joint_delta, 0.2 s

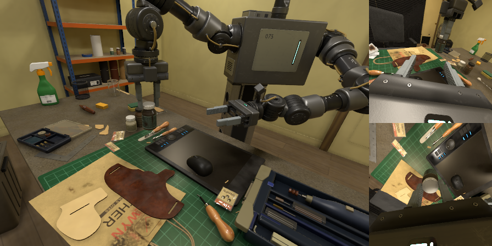R joints -25 121 16 108 -69 23 102, 413 -536 960, 0 1 -100, -36 93 1, 38. L joints 72 -9 -108 89 17 -20 -107, 425 -328 924, 20 -98 -8, -98 -20 0, 70. Torso joints 649. Camera 916 -478 1167, -87 9 -47, 8 100 5

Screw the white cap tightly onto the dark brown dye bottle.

R535478424426497501556462 L500500500499500500500500
